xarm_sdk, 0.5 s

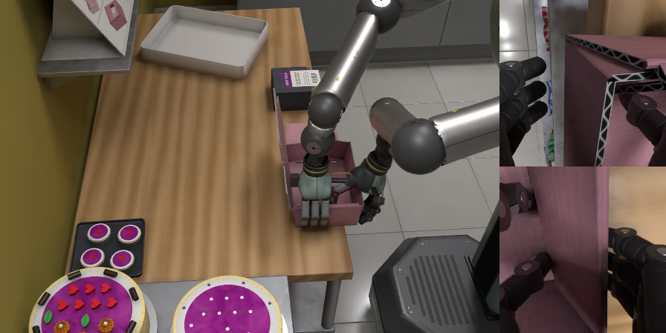R 557 135 854, 1 13 -99, 1 99 13, 37, tips 0 -37 145, 23 17 147, 0 17 147, -23 16 147. L 459 94 821, 38 10 -92, 93 -3 38, 67, tips 0 43 145, 23 -41 147, 0 -41 147, -23 -41 146. Base. Camera 736 1036 1992, -2 -69 -73, -100 5 -2
right.set_servo_cartesian([557.3, 135.2, 854.3, 172.3, 0.7, 179.2])
right.set_gripper_position(247)
right.move_thumb(0.0, -37.1, 145.0)
right.move_index(23.0, 17.0, 146.6)
right.move_middle(0.0, 17.2, 147.1)
right.move_ring(-23.0, 16.0, 147.2)
left.set_servo_cartesian([459.4, 93.6, 820.8, 157.8, -6.1, 90.9])
left.set_gripper_position(448)
left.move_thumb(0.0, 43.0, 145.1)
left.move_index(23.0, -40.5, 146.6)
left.move_middle(0.0, -41.2, 146.7)
left.move_ring(-23.0, -41.0, 146.5)
base.move(0.0, 0.0, 0.0)

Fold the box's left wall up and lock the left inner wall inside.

right.set_servo_cartesian([557.2, 136.1, 850.8, 172.0, 0.6, 179.2])
right.set_gripper_position(104)
right.move_thumb(0.0, -11.9, 138.6)
right.move_index(23.0, 3.0, 142.1)
right.move_middle(0.0, 3.2, 142.0)
right.move_ring(-23.0, 4.4, 142.6)
left.set_servo_cartesian([458.4, 95.8, 815.9, 159.1, -6.4, 90.8])
left.set_gripper_position(347)
left.move_thumb(0.0, 35.8, 145.3)
left.move_index(23.0, -41.6, 146.6)
left.move_middle(0.0, -41.8, 146.7)
left.move_ring(-23.0, -40.5, 146.5)
base.move(-0.1, 0.1, 0.0)
